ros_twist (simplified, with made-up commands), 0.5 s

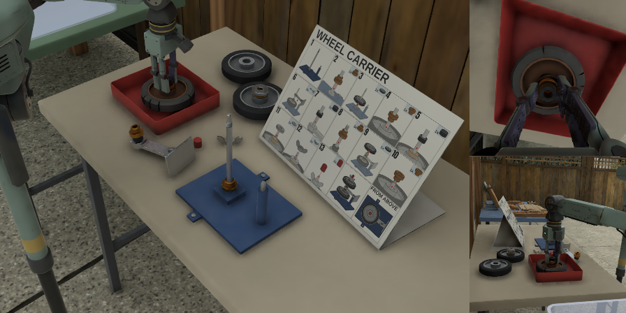R 618 -130 63, 0 0 -100, -100 10 0, 32. Base. Camera -391 -926 915, 65 38 -66, 51 -86 0

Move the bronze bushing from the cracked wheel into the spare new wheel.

twist: {linear: {x: 0.100, y: -0.048, z: 0.066}, angular: {x: 0.00, y: 0.00, z: 0.00}}
gripper: {position: 0.000}
cmd_vel: {linear: {x: 0.000, y: 0.000}, angular: {z: 0.000}}
